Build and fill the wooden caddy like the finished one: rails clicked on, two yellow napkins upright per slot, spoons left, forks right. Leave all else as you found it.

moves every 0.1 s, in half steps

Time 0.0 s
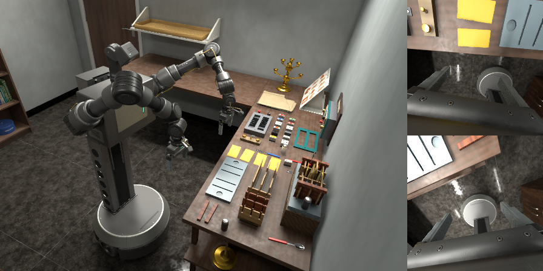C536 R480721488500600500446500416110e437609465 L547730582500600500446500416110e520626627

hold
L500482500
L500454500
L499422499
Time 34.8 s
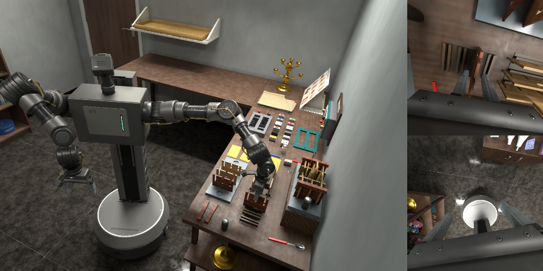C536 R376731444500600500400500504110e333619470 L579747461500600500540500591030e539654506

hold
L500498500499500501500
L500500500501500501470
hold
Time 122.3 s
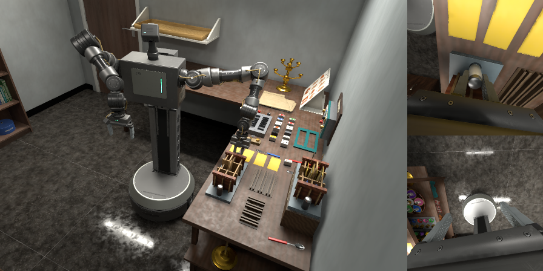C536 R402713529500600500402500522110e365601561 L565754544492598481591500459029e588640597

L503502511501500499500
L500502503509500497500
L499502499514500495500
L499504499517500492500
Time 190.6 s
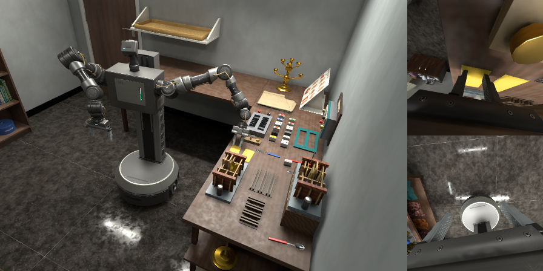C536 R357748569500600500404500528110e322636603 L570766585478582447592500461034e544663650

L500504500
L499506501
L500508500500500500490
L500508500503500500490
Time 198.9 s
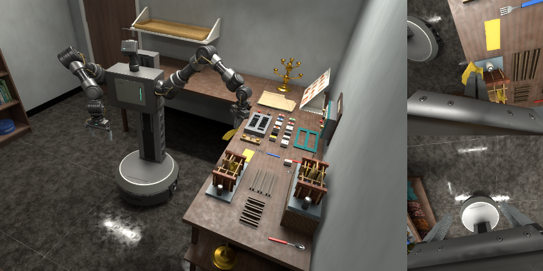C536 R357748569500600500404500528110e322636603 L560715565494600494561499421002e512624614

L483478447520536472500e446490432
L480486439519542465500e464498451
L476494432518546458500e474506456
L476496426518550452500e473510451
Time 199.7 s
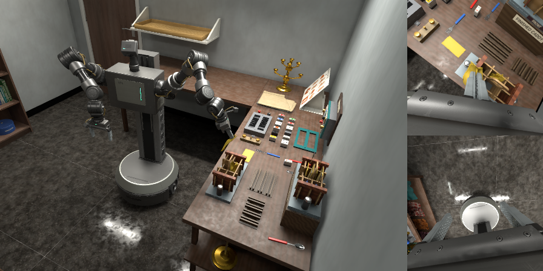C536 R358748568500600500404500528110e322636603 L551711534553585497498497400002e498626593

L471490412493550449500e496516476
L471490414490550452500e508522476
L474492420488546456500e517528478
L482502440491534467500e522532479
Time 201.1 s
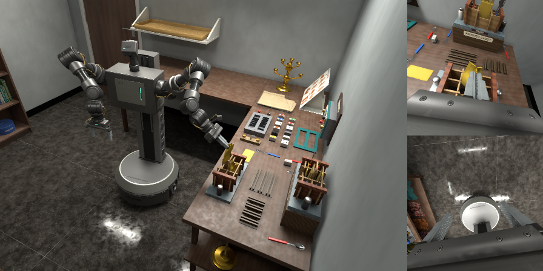C536 R358748569500600500404500528110e322636603 L545711515576556468462499407002e501635584

L493512490500460489500e437544416
L493520490502462487500
L496532496500476492500
L500542500499490496500
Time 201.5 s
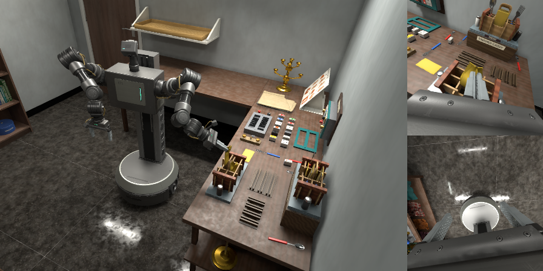C536 R357748568500600500404500528110e322636603 L543715512586551488486501401002e489644569

L503548503
L503550503499500499500
L500550500499500496500
L497548500497500494500
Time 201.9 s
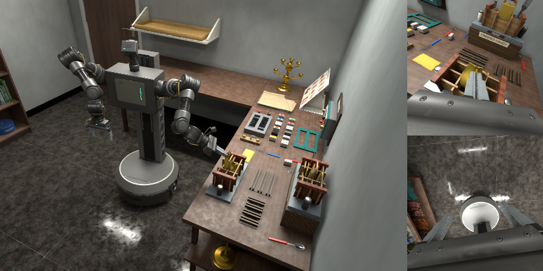C536 R358748569500600500404500528110e322636603 L544725513587549489487501401002e489650564

L496544501496502490500
L496542501493502487500
L496538501495500486500
L496536501495500489500e488542476
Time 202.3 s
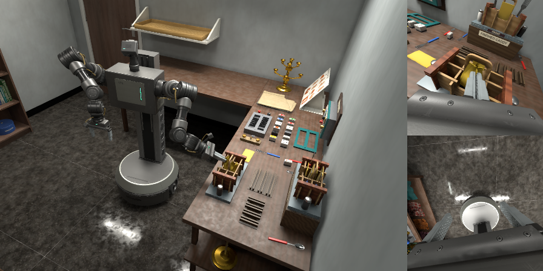C536 R358748569500600500404500528110e322636603 L543734513590541487486498401002e485658559

L496528501496500493500e496534484
L500522503497500494500e499526490
L499512501
hold
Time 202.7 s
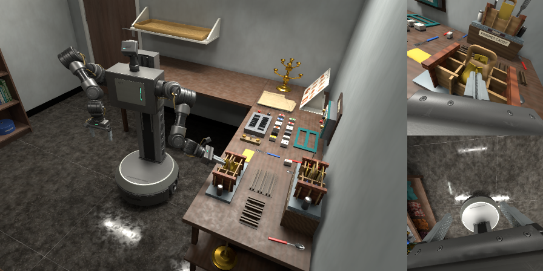C536 R358748569500600500404500528110e322636603 L543739513592537486486497401002e484664556

hold
hold
L501500501
hold
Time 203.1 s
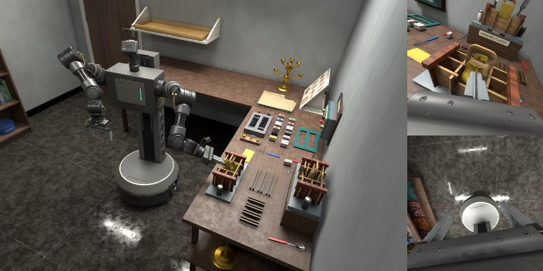C536 R358748568500600500404500528110e322636603 L543739513592537486486497401002e484664556

L500500500500500500522
hold
hold
hold
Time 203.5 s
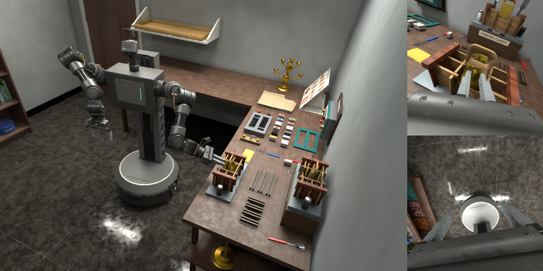C536 R357748568500600500404500528110e322636603 L543739513592537486486497401024e484664556

hold
hold
L497496500500502500500
L482482504500514500500
L463464508500526500510
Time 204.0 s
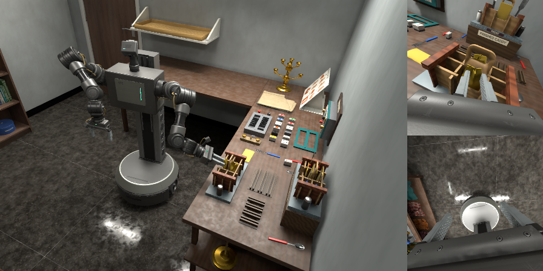C536 R358748568500600500404500528110e322636603 L542738513591537483483497402024e484662557

L463430508500526500500
L474400505500518500500
L489380503500508500500e523414561
L501378507500500503500e530424566
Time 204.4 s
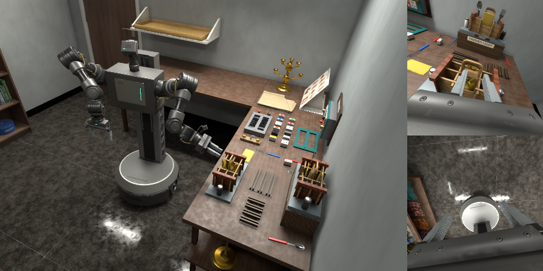C536 R357748569500600500404500528110e322636603 L536720514588537470469497405034e487645567

L528404526494488517500
L553444549491476534500e566448584
L568488568488468548500e581466588
L568516574485466556500e594486590
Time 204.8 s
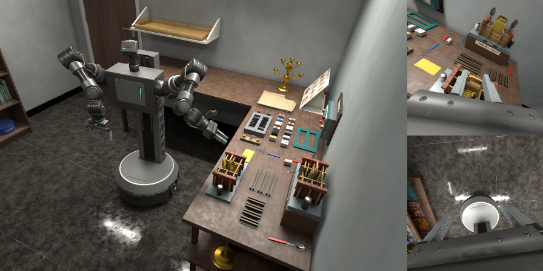C536 R357748569500600500404500528110e322636603 L544707523582553479484487402034e500634584

L559534571483466560500e593498591
L551540565483468560500e594514593
L541544560482472562500e587524591
L534548556480474563500e584534591
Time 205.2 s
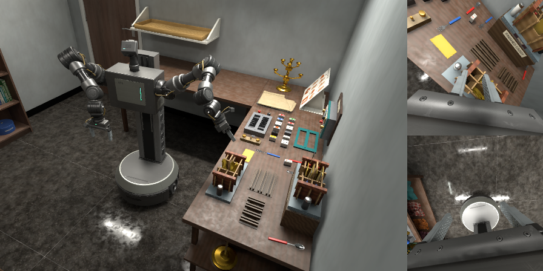C536 R357748568500600500404500528110e322636603 L555715537556582487515474405034e519637603

L530548549480474563500
L529550545480474563500
L529554539479476562500
L532556536476476562500
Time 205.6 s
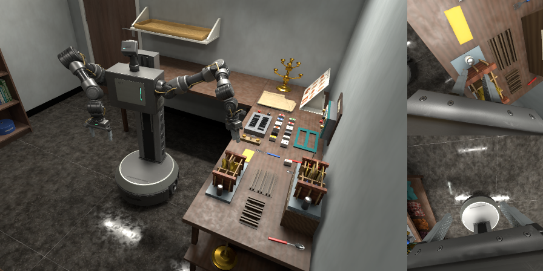C536 R358748569500600500404500528110e322636603 L561725546519596480543473414034e535649620

L539562538476474562500
L547566541477472560500
L558570549479470553500
L568574560482468545500
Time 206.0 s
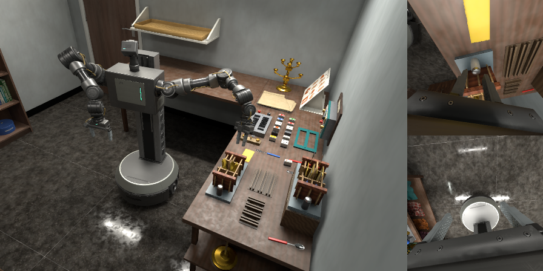C536 R358748568500600500404500528110e322636603 L570738554484592464568484429034e545667632

L573574568488468536500
L572572575492470530500
L568568577495472521500
L556560573500474514500
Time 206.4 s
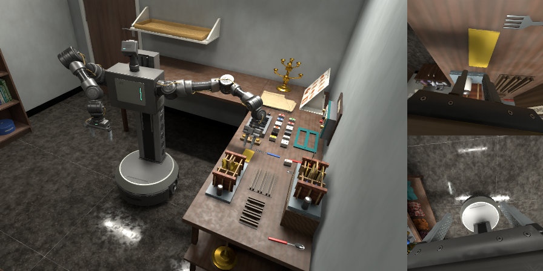C536 R358748568500600500404500528110e322636603 L584753568473584452584496446034e549680638

L542546559501480510500
L526530542501488504500
L512514522501494501500
L505504509
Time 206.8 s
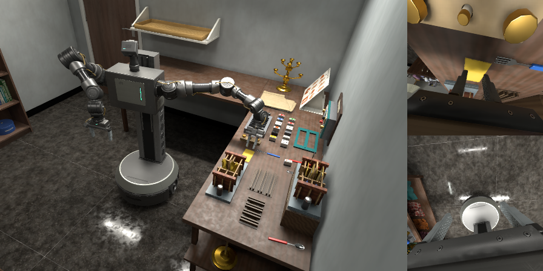C536 R358748569500600500404500528110e322636603 L591760577474583450589500454034e549684641

hold
hold
hold
L499512499
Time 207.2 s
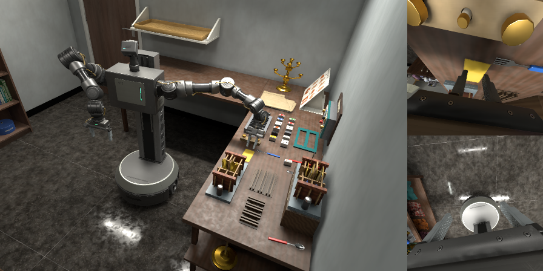C536 R358748568500600500404500528110e322636603 L591760577474583450589500455034e549684641

L499526499
L500532497
L501526499
L501514499
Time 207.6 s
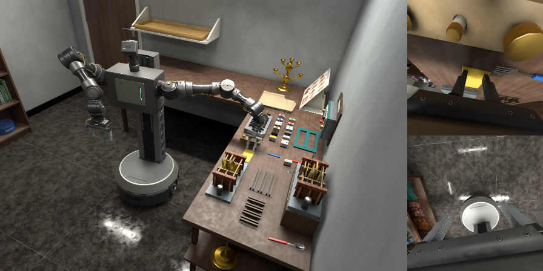C536 R358748568500600500404500528110e322636603 L591766577474583450589500454034e550688640

hold
hold
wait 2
L500502500
L499506501
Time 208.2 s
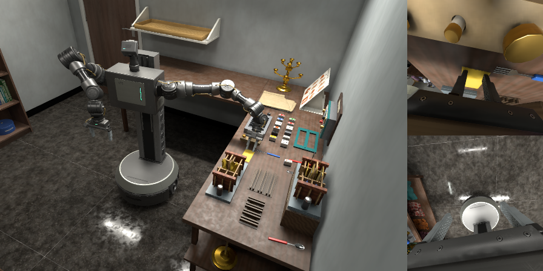C536 R358748569500600500404500528110e322636603 L591766577474583450589500455034e550688640

L500508500
L500508500501500499490
L500508500501500499490
L500508500500500500490
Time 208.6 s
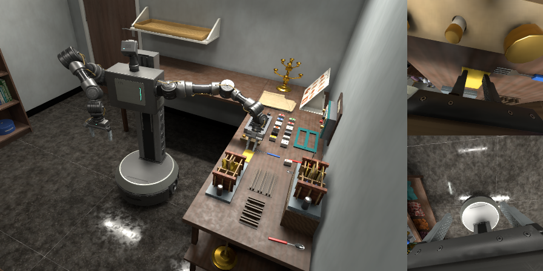C536 R357748569500600500404500528110e322636603 L591766577475583450589500455029e550688640

hold
L503506500501500499494
hold
L500508500
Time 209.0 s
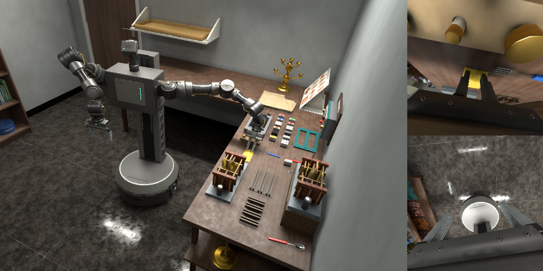C536 R357748569500600500404500528110e322636603 L591766577475583450589500454024e550688640

hold
L500506500501500501492
hold
L501508499
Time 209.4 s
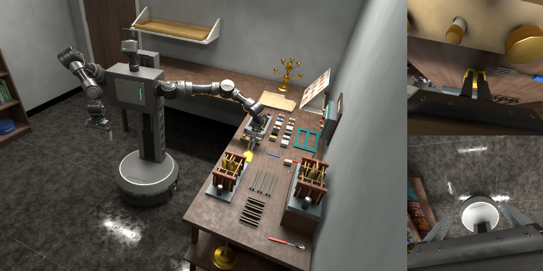C536 R357748569500600500404500528110e322636603 L591766577474583450589500454011e550688640

hold
L501506499501500499494
L501506499501500499494
L501508499
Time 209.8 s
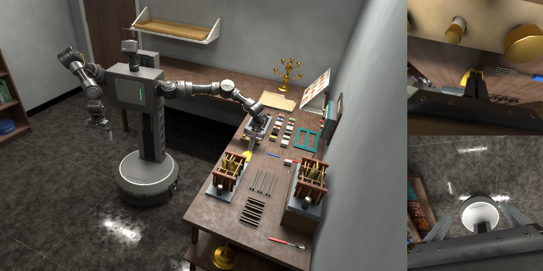C536 R357748569500600500404500528110e322636603 L591766577475583450589500454003e550688640

hold
L500506500
hold
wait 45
L501508499
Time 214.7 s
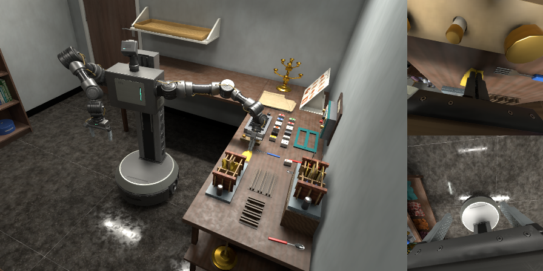C536 R357748569500600500404500528110e322636603 L591766577475583450589500454003e550688640

hold
hold
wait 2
L501484499
L501458499
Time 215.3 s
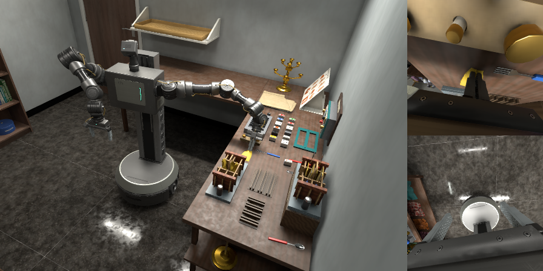C536 R357748569500600500404500528110e322636603 L591765577475583450589500454003e550687640

L503424500500498500500
L500400500
L499382501
L499372501
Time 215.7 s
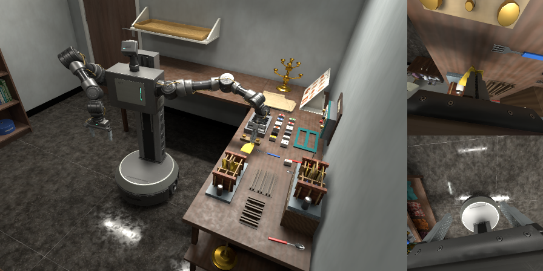C536 R357748569500600500404500528110e322636603 L592747577475583450590500455003e548676641

R500500500 L500368500
L500368500
L500364500
L497368497500502500500e467428460
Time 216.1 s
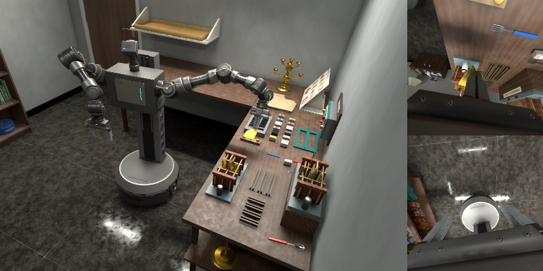C536 R358748569500600500404500528110e322636603 L592720577475583450589500455003e543659638

L483388483509514492500e462428445
L468416467519526479500e452426435
L452456449528538468500
L443486441531544463500
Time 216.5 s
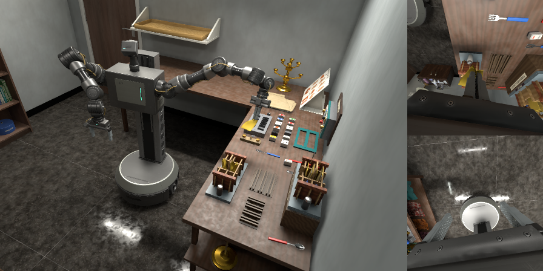C536 R358748569500600500404500528110e322636603 L586702571480591464581495441003e533644625

L442500439533546463500
L445502439535546461500
L445502436535548458500
L445500434532550458500
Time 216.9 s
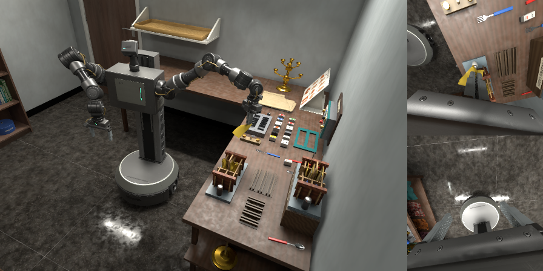C536 R358748569500600500404500528110e322636603 L575703558500600492555494417003e518632608

L445498431528548457500
L446496429521548452500e412468440
L448496425510548449500e437472472
L449494424503546448500e468480495
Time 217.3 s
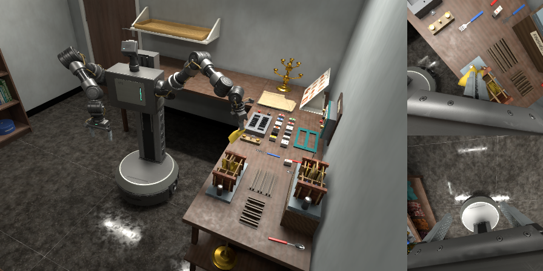C536 R357748568500600500404500528110e322636603 L564702543532595502522495403003e501626596

L449492424498546446500e484488501
L448490422497548448500e489494497
L445488420497548448500e488502487
L445490420497546448500e486508477
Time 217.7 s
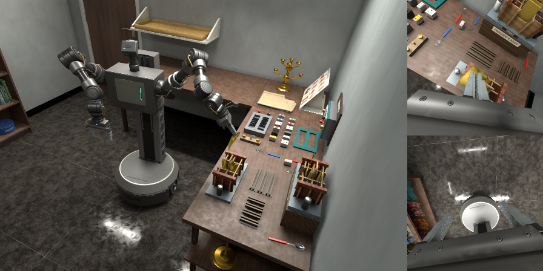C536 R358748569500600500404500528110e322636603 L553701528562577486486493401003e498625594

L448498422494544450500e484512468
L455508432494538459500e489518466
L473522460495524474500e508524473
L490530484e524528485
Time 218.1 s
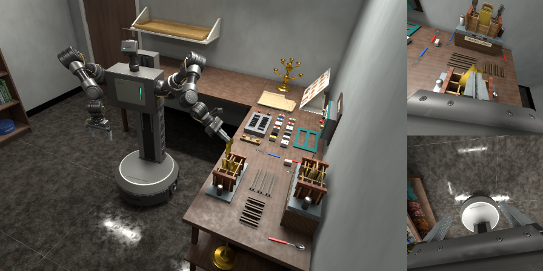C536 R357748568500600500404500528110e322636603 L544702514575556466460498408003e496628588

L501524499e524520496
L501510501499500501500
hold
hold
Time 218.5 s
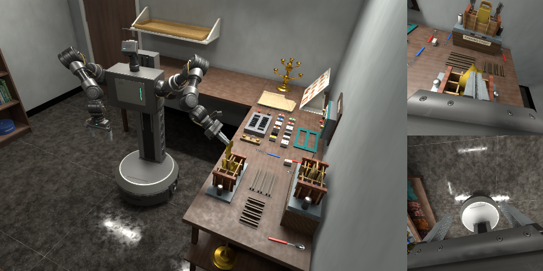C536 R358748569500600500404500528110e322636603 L544705514575556465460498409003e499631587

hold
hold
hold
L504506496489502497500e520512500
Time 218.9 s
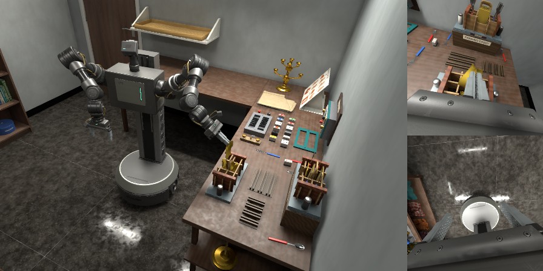C536 R358748569500600500404500528110e322636603 L544705514575556465460497409003e499631587

L507516493480504494500e540526501
L509526495485502495500e545536498
L509532497493500498500e538538494
L503530497499500501500e526530492
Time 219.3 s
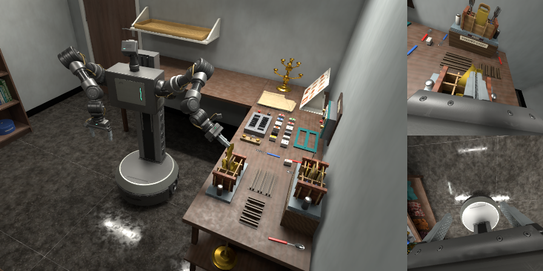C536 R358748569500600500404500528110e322636603 L546710513576550459458490410003e507637587

L500530500
L500532500501500504500
L500536500
L501540499
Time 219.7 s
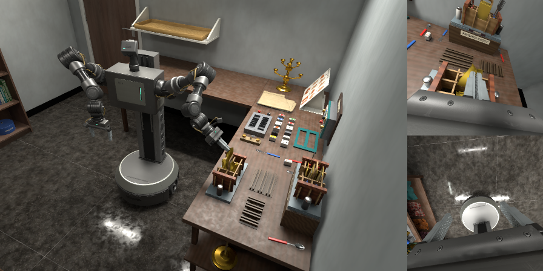C536 R357748569500600500404500528110e322636603 L546716513575552460459489410003e509641585

L500544500
L500544500
L500542500
L503544500
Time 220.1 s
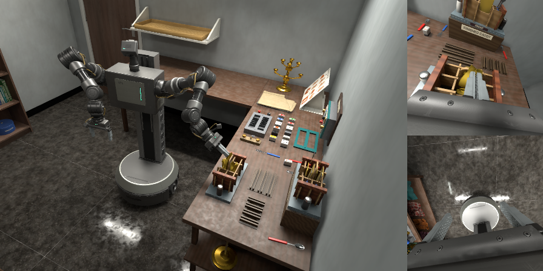C536 R357748569500600500404500528110e322636603 L546725513575552460459490410003e509645581

L503542500
L503536500
L500528500
L500514500
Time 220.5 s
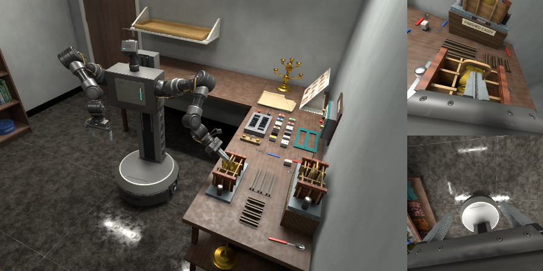C536 R358748568500600500404500528110e322636603 L547733513575552460459490410003e509650578

hold
hold
L500500500499500499521
hold
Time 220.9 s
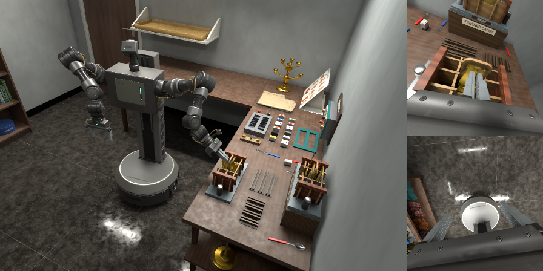C536 R358748569500600500404500528110e322636603 L547734513576551459459489410013e509650577

hold
hold
L497496503
L486478508
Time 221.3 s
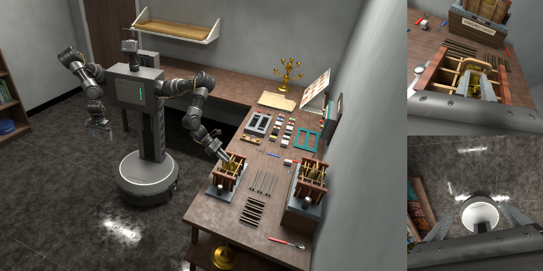C536 R358748569500600500404500528110e322636603 L547733513576551459459489410024e509650577

L474456514
L471428516
L476406515
L486388508
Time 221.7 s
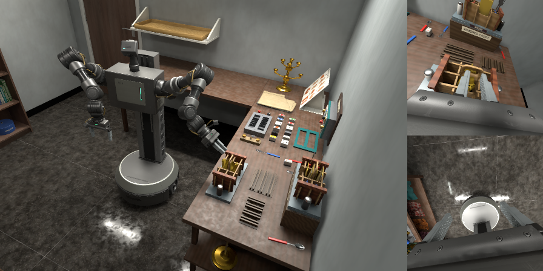C536 R357748569500600500404500528110e322636603 L541718516575551459458489410024e507641582

L494376503e497442558
L500372500
L503370500501500499500
L501378501
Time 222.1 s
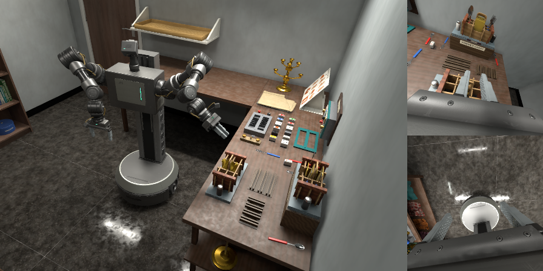C536 R358748569500600500404500528110e322636603 L541692516575551459458490410024e505630594

L500388500
L500416500
L500444500
L500472500
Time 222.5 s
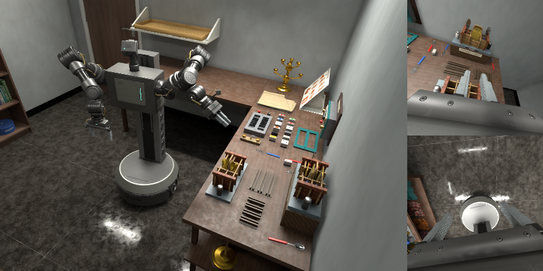C536 R357748569500600500404500528110e322636603 L541676516575551459458490410024e502623600

hold
hold
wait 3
L500502500
hold
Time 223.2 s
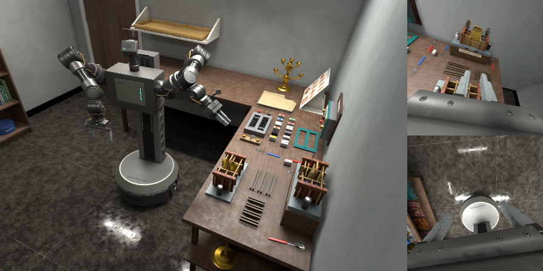C536 R357748569500600500404500528110e322636603 L541676516576551459458490410024e501623600

hold
hold
B500500503
B500500512
B500500525
